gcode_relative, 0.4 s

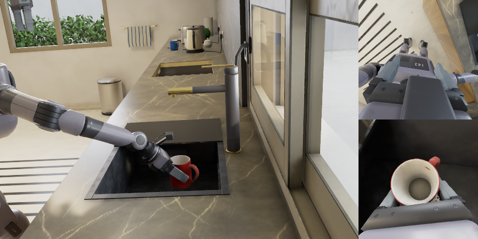R 490 -684 838, 64 -30 -71, -43 -90 -1, 81. L 279 -17 1362, 0 0 -100, 0 -100 0, 94. Camera -317 -1657 1449, 61 73 -31, 75 -66 -7

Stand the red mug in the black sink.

T1 G91 G1 X-2.9 Y-1.0 Z-58.4 A0.0 B0.0 C0.0 S71.0
